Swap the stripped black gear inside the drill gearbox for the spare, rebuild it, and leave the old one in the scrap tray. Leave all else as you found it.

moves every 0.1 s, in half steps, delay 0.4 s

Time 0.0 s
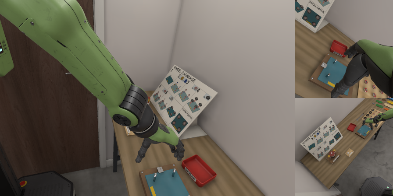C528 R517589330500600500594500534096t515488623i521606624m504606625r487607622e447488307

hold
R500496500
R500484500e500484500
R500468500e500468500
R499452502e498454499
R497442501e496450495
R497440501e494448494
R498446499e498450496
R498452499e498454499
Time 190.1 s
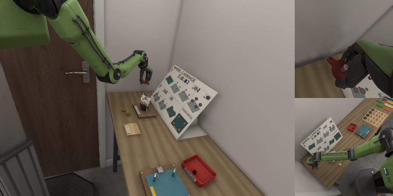C528 R504600502500600501559499580051t515512624i524578625m506578625r490542556e461562415

R505500410498520499500
R505500410498522499500
R505500410498522499500
R507500411498524499500
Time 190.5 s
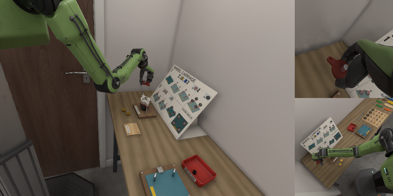C528 R505597485500600500569500573051t515512624i524578625m506578625r490542556e463567401

R507502418498524499500
R505506429499522502500
R503514455499514502500
R502522478502506501500
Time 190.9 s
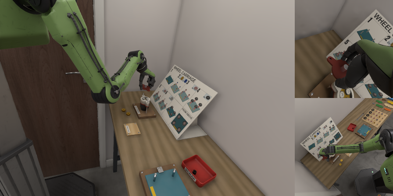C528 R507597467501600499579500561051t515512624i524578625m506578625r490542556e465570384

R500516496
hold
hold
R500500500
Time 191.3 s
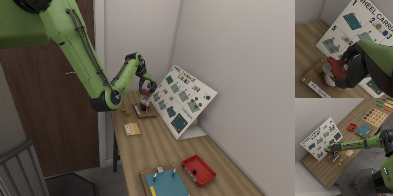C528 R508598452501600499587500549051t515512624i524578625m506578625r490542556e468569371

hold
R500506500e499506502
R500514500e499514502
R498516499e499516502
hold
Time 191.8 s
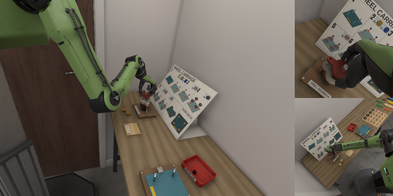C528 R508600451500600500587500549051t515512624i524578625m506578625r490542556e468569369

hold
hold
hold
hold
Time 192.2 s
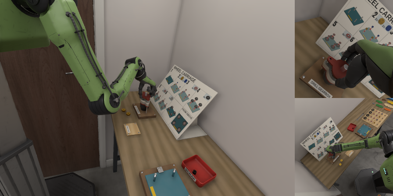C528 R508603451500600500587500549051t515512624i524578625m506578625r490542556e468571369

R502500501
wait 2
R499502502
R497504501
R497504498
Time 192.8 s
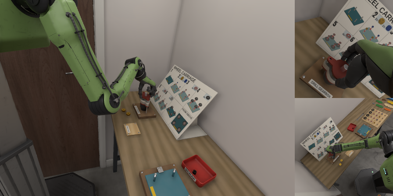C528 R508603451500600500587500549051t514512624i524578625m506578625r490542556e468571369

R499504497
R501504498
hold
R502504501
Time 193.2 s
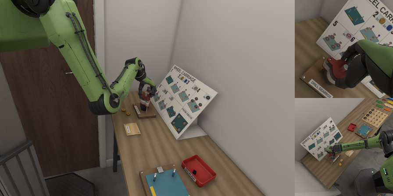C528 R508603452500600500587500549051t514512624i524578625m506578625r490542556e468572369

R499504502
R499504502502502501500
R497504501
R497504498
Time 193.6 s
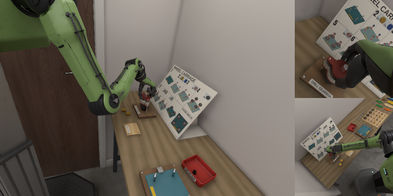C528 R508604451500600500587500549051t514512624i524578625m506578625r490542556e467572369

R499502497
R501502498t503522497i498489498m500489497r500501499
R501504498
R502504501
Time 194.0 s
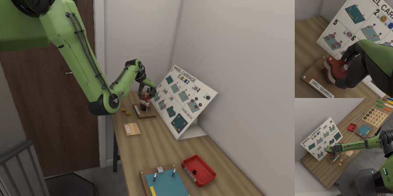C528 R508605452499600501588500548051t514512624i524578625m506578625r490542556e467572369

R500506500
R500506500500500500500t502520498i498490499m500491498
R498506499t501509500i499496500m500496500
Rt501500500i500501500m500501500
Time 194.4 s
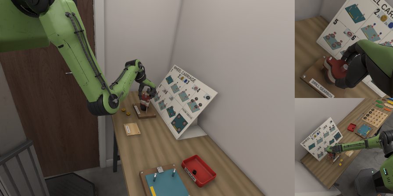C528 R508606451500600501588500548051t515512624i524578625m506577625r490543556e467572368

Rt500498500i500502500m500502500
Rt500497500i500503500m500503500
R500502500500500500500t500496500i500503500m500503500
Rt500495500i500507500m500507500r500499503
Rt500497500r500499505
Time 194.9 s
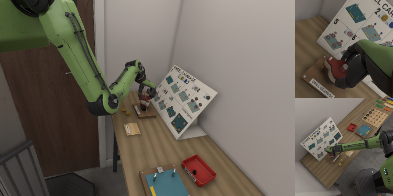C528 R508606451500600501587500549053t515511624i524579625m506578625r490543555e467572368

Rt500499500r500499505
Ri500501500r500499505
Rr500499505
Rr500499504
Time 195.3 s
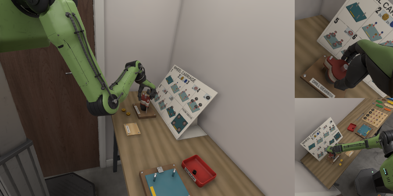C528 R508607451499600501587500549062t515507624i524584625m506583625r490543556e467572368

Rr500499503
hold
hold
R500496500
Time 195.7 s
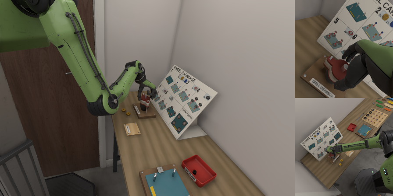C528 R508607451499600501587500549066t515506624i524588625m506587625r490541563e467572368

R500486500e500488500
R500470500e500470500
R500458500e500456500
R500458500e500456500
R500470500e500468500
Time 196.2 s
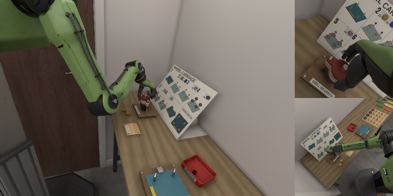C528 R508606451499600501587500549066t515506624i524588625m506587625r490540566e467572368

hold
hold
hold
hold
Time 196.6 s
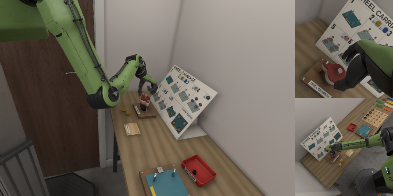C528 R508598451499600501587500549066t515506624i524588625m506587625r490540566e467565368

hold
Rt500499500i499501500m500498500
Rt500495501i497507501m499484494
Rt500488500i494513500m499466478
Rt500485499i493515498m500464461
Rt500488498m500476462
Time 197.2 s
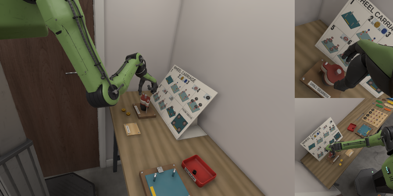C528 R508598451499600501587500549066t515506624i524588625m506587625r490540566e467563368

hold
hold
Rm500499494
hold
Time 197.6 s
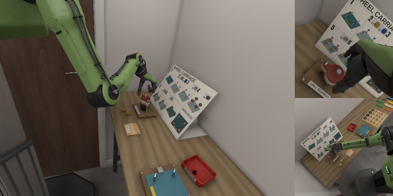C528 R508598451499600501587500549068t515494625i518601625m505553602r490540566e467563368

hold
hold
hold
hold
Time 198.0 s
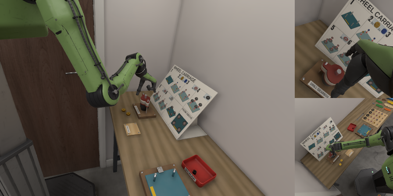C528 R508598451499600501587500549071t515488623i516605624m506544578r490540566e467563368

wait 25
R490498485500498500500t500508501i499486501
R481494470499496497500t500511501i499483501
R467494450498492496500t500513501i500485501
R455496436498488496500t500512500i500487500
R442506433499484497500t500512500i500487500
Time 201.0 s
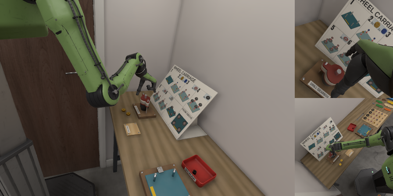C528 R508598451499600501587500549071t515488623i516604624m506543575r490540566e467563368

R433520441500480500500t500512500i500488500
R434542458500476504500t500512500i500495500
R440562476499476506500t500511500i500495500
R461576495500478504500t500509500i500496500
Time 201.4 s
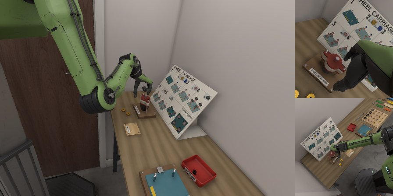C528 R501597440502600500584498554043t515505624i515583625m506543575r490540566e466561357

R480576509501482503500t500501499i500493499m500500499
R494562515500488500500t500501500i500498500
R500542512500494500500t500503500i500497500
R503522507t501512498i501491498m500501498r500500498
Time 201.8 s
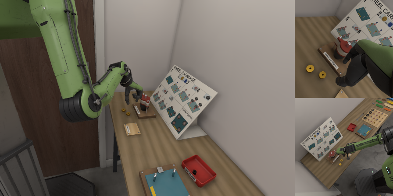C528 R488606432500600500574500567025t515519624i515574625m506543575r490540566e458560343

Rt500502500i500498500m500501501r499500500
Ri499503501r500500501
Rr500500501
R499502502500498500500
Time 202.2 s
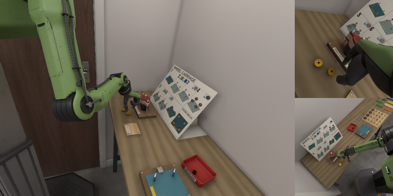C528 R487617435500600500569500572019t515522624i515570625m506543573r490540566e452563345

R490514508500494500500
R485526514500490500500
R486536512500490500500
R490538508500492500500
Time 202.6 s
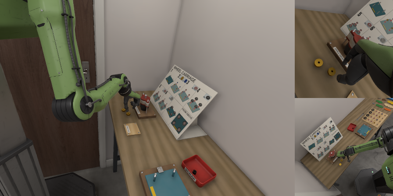C528 R487618435500600500569500572019t515524624i515571626m506544574r490540566e452563345

R495532504
R499524502
R500514500
hold
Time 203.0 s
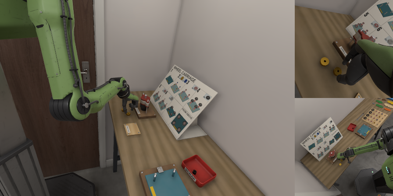C528 R485624437500600500565500576019t515523624i515571626m506544574r490540566e449565348

hold
hold
Rt500505500i500493499
hold
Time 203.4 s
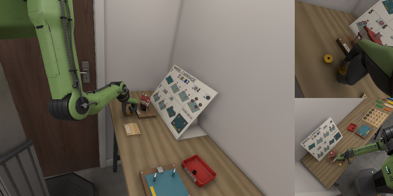C528 R485628437500600500564500577019t515523624i515571626m506544574r490540566e447565349

Rt500505500i500494500
Rt500504500i500496500
Rt500499500i500499500
Rt501504499i501496499m500500499r500500499
Rt501508498i501492498m500500497r500500497
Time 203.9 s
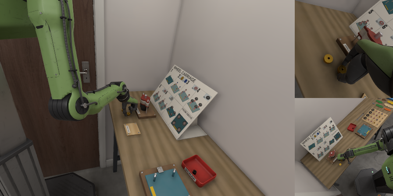C528 R485628437500600500564500577012t515527624i515565625m506544574r490540566e447565349

Rt501512497i501490497
R500490500i501490497m500500497r500500497
R500474500t501512497i502489497m500500497r500500497
R500452500500504500500m500500497
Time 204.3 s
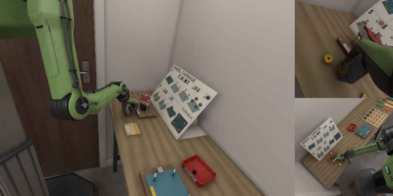C528 R485628437500600500564500577011t515528624i516564625m506544574r490540565e447565349

R500434500500506500500m500500497r500500497
R499422502500508500500m500500497
R500418500500510500500m500500497r500501497
R510420503500514500500
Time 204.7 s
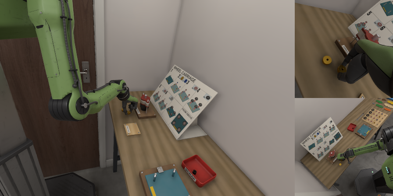C528 R485624437500600500564500577010t515529624i516563625m506544570r490540561e447565349

R523426504500520500500m500500497r500501498
R535440507500524500500
R547456507500528500500
R555474509500528500500m500501499r500501499
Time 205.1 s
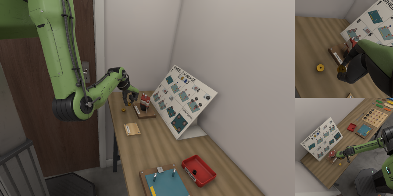C528 R485609437500600500569500573010t515529624i516563625m506544566r490541558e451564347

R564486510498528499500
R567494509498528499500
R567498509500528500500
R560502508500524500500
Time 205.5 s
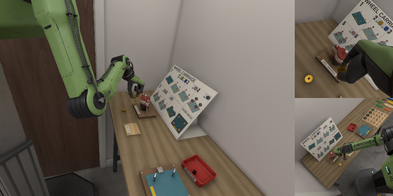C528 R493597439500600501580500559010t515529624i516563625m506544564r490542557e459562350

R547504507500516500500
R528506503500510500500
hold
hold
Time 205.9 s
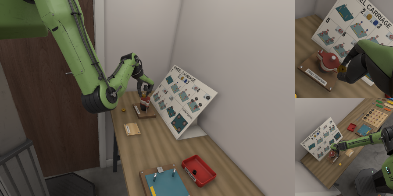C528 R506597441500600500591500542010t515529624i516563625m506545563r490543556e467561357

R501498498
hold
hold
hold
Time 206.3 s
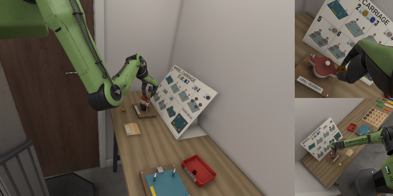C528 R511598442499600500593501536010t515529624i516563625m506545563r490543556e470560361

R500504500500498500500
R500508500
R500510500500498500500
R500510500500498500500
R498510499500496500500
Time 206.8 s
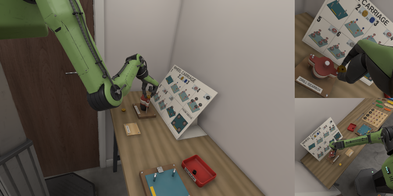C528 R511598441500600500593500537010t515529624i516563625m506545563r490543556e470560360

R498512499
R500512500500496500500
R499510502t501508498i501492498
Rt500503499i500497499
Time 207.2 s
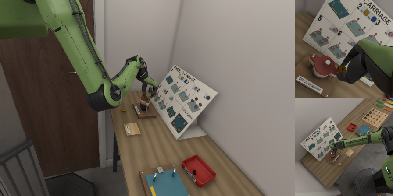C528 R511600441500600500593500538010t515529624i516563625m506545563r490543556e470560360

Rt500499500i500501500
Rt500498500i500502500
Rt500498500i500503500
R500500500t500498500i500502500
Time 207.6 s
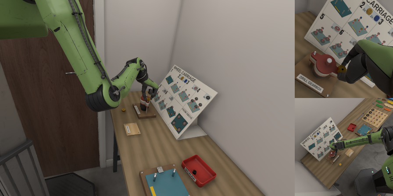C528 R511602441500600500592500540010t515529624i516563625m506545563r490543556e469560359

Rt500499500m500499502r500499502
Ri500501500m500499505r500499505
Rm500498507r500498506
Rm500499506r500499506
Ri499500500m500500505r500499505
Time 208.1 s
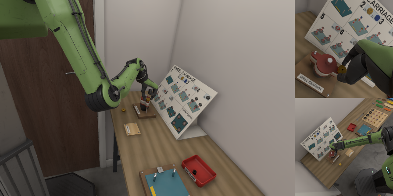C528 R511602442500600500592500540015t515526624i516567626m506545563r490543556e469560359

hold
Rm500500502r500500502
R499500502m500500502
R494500510500494500500
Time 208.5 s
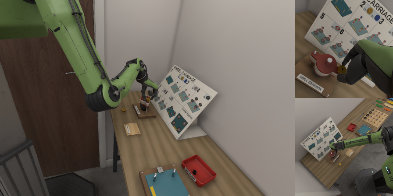C528 R511602441500600500592500540015t515526624i516568626m506543570r490540563e469560359

R489500519500490500500
R477500519500486500500
R470500508500486500500
R479500476500496500500
R499502451500512500500
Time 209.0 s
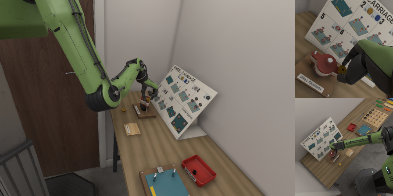C528 R511602442500600500591500541015t515526624i515568626m506543574r490540566e469561360

R530502450500526500500
R550504462497532501500i499491498
R549500499500522500500i500488498
R536498538500506500500i500497499
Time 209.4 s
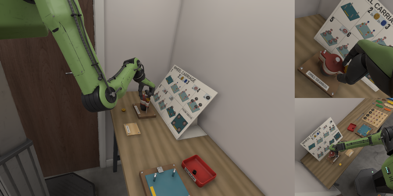C528 R506602443500600500588500548015t515526624i515569626m506543574r490540566e466562359

R505498559500486500500
R475498557500474500500i500501501
R454496533501472498500t510507500
R451498501501480498500t511511499
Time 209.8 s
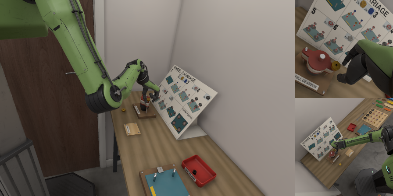C528 R514603437500600500594500533015t515526624i515567625m506543574r490540566e471559357

R466502463500496500500t503504500
R491500441500510500500t499500500
R523500446500524500500
R547504460497532501500i499493498
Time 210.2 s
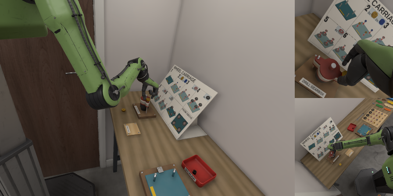C528 R511602446500600500589500545018t513523625i515568626m506543574r490540566e468562364

R551502496500524500500i500488498
R541498534500508500500i500497499
R508498556500488500500
R479498559500474500500
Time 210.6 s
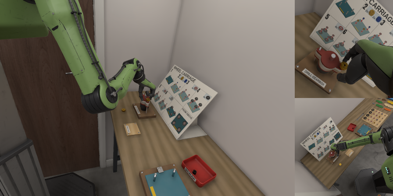C528 R508602439500600500591500542019t515526624i515577627m506543574r490540566e469560355

R455496536503472499500t509505500
R449496507503478499500t512511500i499501500
R463502469500494500500
R486502445500508500500t501501500
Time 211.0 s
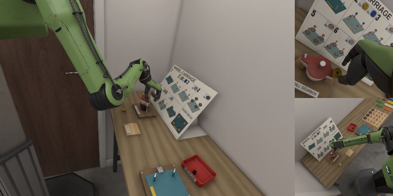C528 R515603442500600499594501535019t507521624i515567625m506543574r490540566e471560362

R519500444500524500500t498499500
R544504457497532501500i499494499
R550502490499524502500i500488499
R543498530i501496500
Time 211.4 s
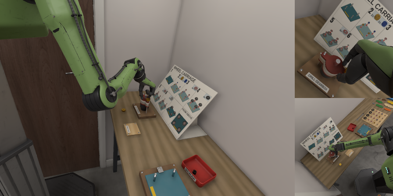C528 R507602444500600500588500548014t517527624i515568625m506543574r490540566e466562360

R514498555500490500500i500499500
R483498560500476500500
R458496540501472498500t509505500
R449496511501476498500t512511500
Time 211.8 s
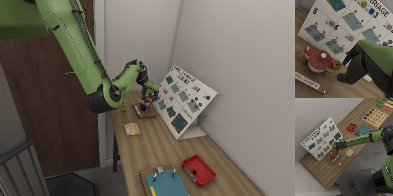C528 R513603437500600500594500533015t515526624i515568625m506543574r490540566e471559356

R461502472500490500500
R482502445500506500500t500501500
R515500444500522500500
R542504453499532502500
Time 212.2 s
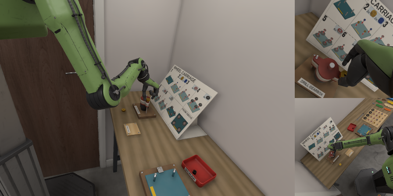C528 R511602446500600500590500544019t512521625i515568625m506543574r490540566e468562364

R550502486499526502500t499499500i499488498
R545498522500512500500
R518498552500492500500i500499500
R487500560500478500500
